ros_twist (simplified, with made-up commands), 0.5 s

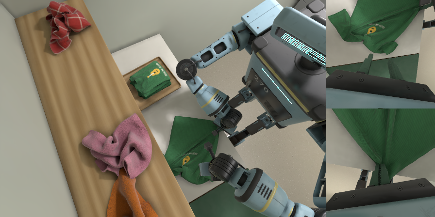R 273 12 23, -1 1 -100, 41 -91 -1, 3. L 491 149 212, 0 -1 -100, -92 40 0, 43. Base. Camera 679 77 1044, -17 -30 -94, -88 47 0

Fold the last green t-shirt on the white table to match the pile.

right_twist: {linear: {x: 0.000, y: 0.000, z: 0.000}, angular: {x: 0.00, y: 0.00, z: 0.00}}
right_gripper: {position: 0.001}
left_twist: {linear: {x: -0.035, y: 0.046, z: -0.119}, angular: {x: -0.01, y: 0.01, z: -0.44}}
left_gripper: {position: 0.040}
cmd_vel: {linear: {x: 0.000, y: 0.000}, angular: {z: 0.000}}
